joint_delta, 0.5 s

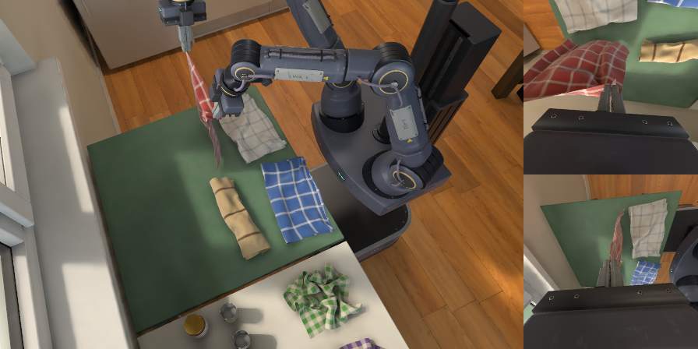R joints 24 24 41 47 -27 104 -86, 508 -324 1144, 18 20 -96, -98 4 -18, 1. L joints -66 45 -44 60 16 70 18, 508 -130 1074, 33 -26 -91, 21 96 -19, 3. Torso joints 405. Base. Camera 651 490 1867, -19 -44 -88, -90 44 -3

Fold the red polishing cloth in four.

R471568483467469459497499 L552541514484521464467497
